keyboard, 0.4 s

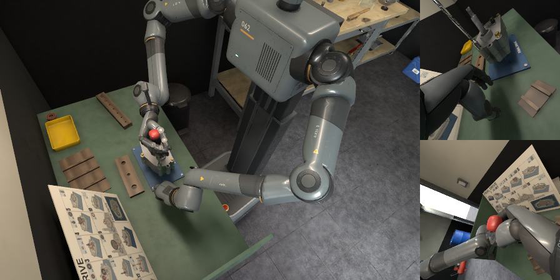R -67 667 430, 79 1 -61, -57 34 -75, 0, tips 19 50 119, 24 57 126, 6 45 122, -14 64 121. L -59 928 365, 0 100 0, 79 0 -62, 58, tips 16 -9 124, 27 -84 125, 6 -84 125, -13 -40 67. Base. Camera 1807, 8 82 57, 99 -10 0

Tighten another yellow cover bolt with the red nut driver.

R> a6 s9 e14
